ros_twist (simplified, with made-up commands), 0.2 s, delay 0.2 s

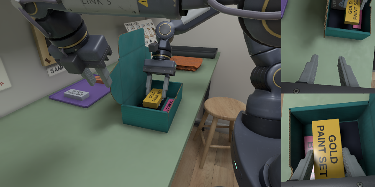R 459 -34 83, 3 50 -87, 100 -6 0, 49. L 547 179 210, -3 -50 -86, -100 3 2, 35. Base. Camera 318 533 371, 30 -85 -44, -95 -31 -4

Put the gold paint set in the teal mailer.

right_twist: {linear: {x: -0.003, y: -0.004, z: -0.059}, angular: {x: 0.00, y: 0.00, z: 0.00}}
right_gripper: {position: 0.048}
left_twist: {linear: {x: 0.005, y: -0.004, z: -0.003}, angular: {x: 0.00, y: 0.00, z: 0.00}}
left_gripper: {position: 0.035}
cmd_vel: {linear: {x: 0.000, y: 0.000}, angular: {z: 0.00}}
